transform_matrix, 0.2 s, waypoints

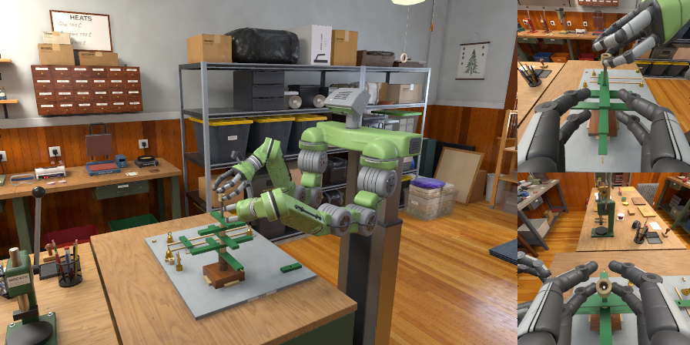R 636 -19 357, 84 2 -54, 2 -100 0, 15, tips 19 -15 147, 18 15 147, -18 16 146, -18 -17 147. L 632 100 321, 2 -92 -39, -100 -3 0, 38, tips 18 27 147, 18 -27 147, -18 -27 147, -18 27 147. Base. Camera 1112 1104 749, -48 -84 -25, -87 49 0
right matrix: 0.544 0.021 0.839 0.636 0.013 -1.000 0.016 -0.019 0.839 0.002 -0.544 0.357; gripper: 0.015; thumb: 0.019 -0.015 0.147; index: 0.018 0.015 0.147; middle: -0.018 0.016 0.146; ring: -0.018 -0.017 0.147
left matrix: 0.013 -1.000 0.025 0.632 -0.393 -0.028 -0.919 0.100 0.919 0.002 -0.393 0.321; gripper: 0.038; thumb: 0.018 0.027 0.147; index: 0.018 -0.027 0.147; middle: -0.018 -0.027 0.147; ring: -0.018 0.027 0.147
base: 0.000 0.000 0.000

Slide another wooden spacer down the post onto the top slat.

right matrix: 0.544 0.021 0.839 0.637 0.013 -1.000 0.016 -0.019 0.839 0.002 -0.544 0.341; gripper: 0.007; thumb: 0.019 -0.011 0.146; index: 0.018 0.009 0.145; middle: -0.018 0.009 0.144; ring: -0.018 -0.009 0.144
left matrix: 0.013 -1.000 0.025 0.632 -0.394 -0.028 -0.919 0.100 0.919 0.002 -0.394 0.321; thumb: 0.018 0.026 0.147; ring: -0.018 0.026 0.147
